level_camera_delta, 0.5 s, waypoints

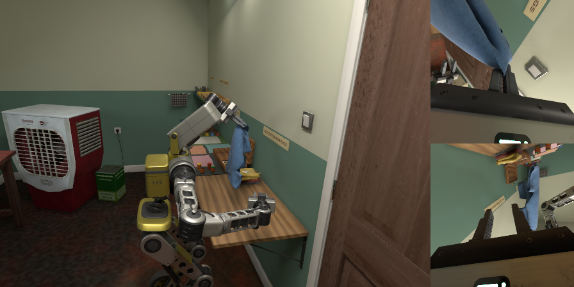R 220 588 1058, 14 14 98, -99 0 14, 36. L 155 324 1331, 80 57 -19, 60 -74 29, 4. Base. Camera 1570, 1 31 95, 100 -3 0

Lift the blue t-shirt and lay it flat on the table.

L500500500500500500496 B500500500
